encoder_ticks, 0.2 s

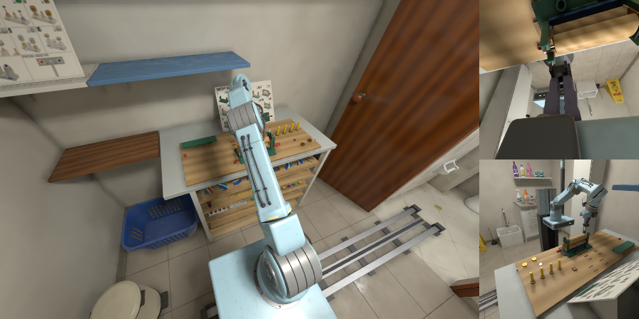R joints -1 55 -29 49 -21 117 -59, 670 -111 1067, -27 0 -96, -1 -100 0, 6. Torso joints 554. Base. Camera 16 156 1543, 65 -25 -72, -35 -94 0
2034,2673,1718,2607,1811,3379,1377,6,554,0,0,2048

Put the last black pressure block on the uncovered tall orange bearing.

2037,2676,1719,2602,1809,3383,1374,0,554,-1,40,2048
